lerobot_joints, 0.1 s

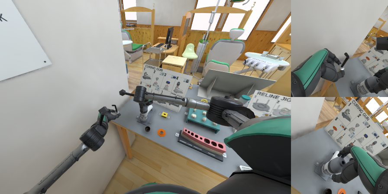R joints 55 40 -70 104 26 -95 93, 503 -172 141, 0 0 -100, 80 -60 0, 63, tips 14 8 124, 24 86 126, 7 86 126, -10 40 66, -22 39 60. L joints 22 34 -54 119 -11 -58 122, 479 1 179, 44 -70 -57, -85 -53 -1, 9, tips 15 -30 124, 15 -65 125, 7 -45 65, -10 -42 58, -22 -41 53. Torso joints 393. Base. Head -20 40. Camera 86 -29 611, 71 -26 -65, -34 -94 0
{"right_j1.pos": 55.1, "right_j2.pos": 40.1, "right_j3.pos": -69.6, "right_j4.pos": 104.0, "right_j5.pos": 26.2, "right_j6.pos": -95.0, "right_j7.pos": 92.6, "right_grip.pos": 66, "right_thumb_x.pos": 14.5, "right_thumb_y.pos": 8.1, "right_thumb_z.pos": 124.3, "right_index_x.pos": 24.1, "right_index_y.pos": 86.3, "right_index_z.pos": 125.5, "right_middle_x.pos": 6.7, "right_middle_y.pos": 86.4, "right_middle_z.pos": 125.8, "right_ring_x.pos": -9.8, "right_ring_y.pos": 40.0, "right_ring_z.pos": 66.2, "right_little_x.pos": -21.6, "right_little_y.pos": 39.1, "right_little_z.pos": 59.6, "left_j1.pos": 22.0, "left_j2.pos": 33.7, "left_j3.pos": -53.5, "left_j4.pos": 118.5, "left_j5.pos": -10.8, "left_j6.pos": -57.7, "left_j7.pos": 122.2, "left_grip.pos": 10, "left_thumb_x.pos": 14.7, "left_thumb_y.pos": -30.4, "left_thumb_z.pos": 124.3, "left_index_x.pos": 15.0, "left_index_y.pos": -65.0, "left_index_z.pos": 125.1, "left_middle_x.pos": 6.6, "left_middle_y.pos": -44.7, "left_middle_z.pos": 64.6, "left_ring_x.pos": -9.8, "left_ring_y.pos": -42.0, "left_ring_z.pos": 57.8, "left_little_x.pos": -21.5, "left_little_y.pos": -40.8, "left_little_z.pos": 52.5, "t1.pos": 393.4, "forward.pos": 0.0, "left.pos": 0.0, "turn_left.pos": 0.0, "pan.pos": -20.0, "tilt.pos": 40.0}

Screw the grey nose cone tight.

{"right_j1.pos": 56.4, "right_j2.pos": 41.8, "right_j3.pos": -68.3, "right_j4.pos": 106.7, "right_j5.pos": 28.1, "right_j6.pos": -95.0, "right_j7.pos": 89.1, "right_grip.pos": 66, "right_thumb_x.pos": 14.5, "right_thumb_y.pos": 7.5, "right_thumb_z.pos": 124.3, "right_index_x.pos": 24.0, "right_index_y.pos": 86.9, "right_index_z.pos": 125.5, "right_middle_x.pos": 6.7, "right_middle_y.pos": 86.9, "right_middle_z.pos": 125.8, "right_ring_x.pos": -9.9, "right_ring_y.pos": 39.9, "right_ring_z.pos": 65.9, "right_little_x.pos": -20.9, "right_little_y.pos": 39.5, "right_little_z.pos": 59.1, "left_j1.pos": 22.0, "left_j2.pos": 33.7, "left_j3.pos": -53.5, "left_j4.pos": 118.6, "left_j5.pos": -10.8, "left_j6.pos": -57.8, "left_j7.pos": 122.2, "left_grip.pos": 0, "left_thumb_x.pos": 14.8, "left_thumb_y.pos": -36.5, "left_thumb_z.pos": 122.5, "left_index_x.pos": 16.0, "left_index_y.pos": -58.8, "left_index_z.pos": 124.0, "left_middle_x.pos": 6.5, "left_middle_y.pos": -44.8, "left_middle_z.pos": 64.1, "left_ring_x.pos": -9.9, "left_ring_y.pos": -42.0, "left_ring_z.pos": 57.7, "left_little_x.pos": -21.2, "left_little_y.pos": -40.8, "left_little_z.pos": 52.7, "t1.pos": 393.4, "forward.pos": 0.1, "left.pos": 0.0, "turn_left.pos": 0.0, "pan.pos": -20.0, "tilt.pos": 40.0}
